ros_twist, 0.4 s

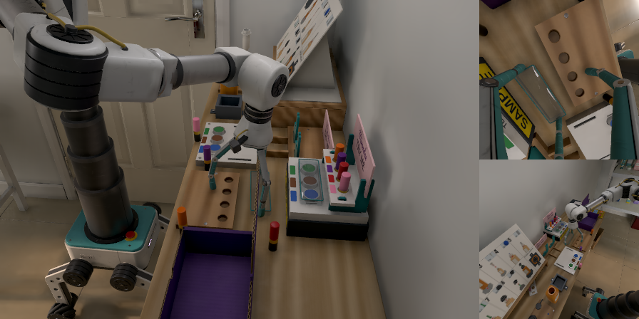R 513 -264 861, -14 -2 -99, -57 82 6, 149, tips 0 -85 200, 60 34 201, -77 44 199. Base. Camera 572 -964 1486, -8 79 -61, 99 10 1

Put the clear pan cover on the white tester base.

twist: {linear: {x: -0.005, y: 0.004, z: -0.001}, angular: {x: 0.00, y: 0.00, z: 0.00}}
gripper: {position: 0.146}
thumb: {thumb_x: 0.000, thumb_y: -0.019, thumb_z: -0.002}
index: {index_x: -0.020, index_y: -0.009, index_z: 0.004}
middle: {middle_x: -0.016, middle_y: 0.027, middle_z: -0.005}
cmd_vel: {linear: {x: 0.000, y: 0.000}, angular: {z: 0.000}}
